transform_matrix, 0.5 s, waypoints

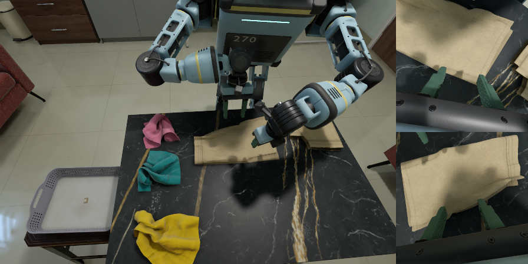R 415 -77 852, 36 5 -93, 21 -98 2, 59. L 533 24 855, -26 -4 -96, -41 91 7, 59. Base. Camera 956 -174 1471, -58 -5 -81, -10 100 1
right matrix: 0.909 0.208 0.362 0.415 0.203 -0.978 0.054 -0.077 0.365 0.024 -0.931 0.852; gripper: 0.059
left matrix: -0.872 -0.414 -0.261 0.533 -0.418 0.907 -0.043 0.024 0.255 0.072 -0.964 0.855; gripper: 0.059
base: 0.000 0.000 0.000

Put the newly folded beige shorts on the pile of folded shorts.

right matrix: 0.914 0.137 0.382 0.411 0.125 -0.991 0.055 -0.045 0.386 -0.003 -0.923 0.820; gripper: 0.063
left matrix: -0.936 -0.158 -0.316 0.544 -0.151 0.988 -0.047 -0.020 0.319 0.004 -0.948 0.815; gripper: 0.063
